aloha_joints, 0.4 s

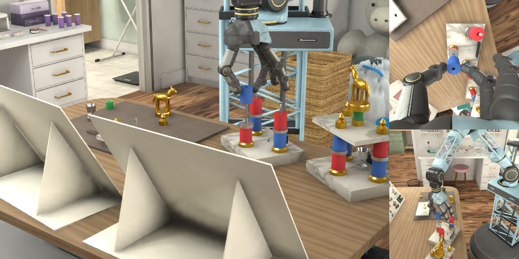R joints 40 41 50 101 -37 56 -89, 722 -40 195, 0 1 -100, -42 91 1, 27, tips 0 -27 175, 30 95 176, 0 23 178, -30 96 176. Torso joints 505. Camera 2351 1 659, -94 -10 -34, -10 99 -2
[0.691, 0.720, 0.880, 1.770, -0.647, 0.972, -1.558, 0.18, 0.000, -0.027, 0.175, 0.030, 0.095, 0.176, 0.000, 0.023, 0.178, -0.030, 0.096, 0.176, 0.505]

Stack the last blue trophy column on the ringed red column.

[0.679, 0.737, 0.862, 1.780, -0.665, 0.946, -1.546, 0.08, 0.000, -0.015, 0.171, 0.030, 0.095, 0.176, 0.000, 0.003, 0.170, -0.030, 0.095, 0.176, 0.505]
